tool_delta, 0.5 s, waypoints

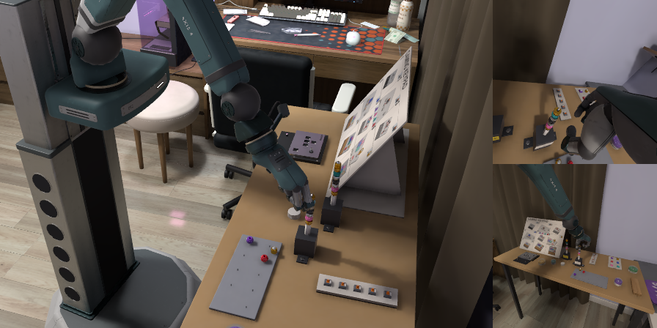R 108 680 813, 21 97 12, 52 -1 -86, 11, tips 17 28 107, 17 65 108, 6 43 74. Camera 828, 1 58 81, 100 -1 0

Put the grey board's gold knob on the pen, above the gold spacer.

R444480594504473469499t500500500i500500500m500500499
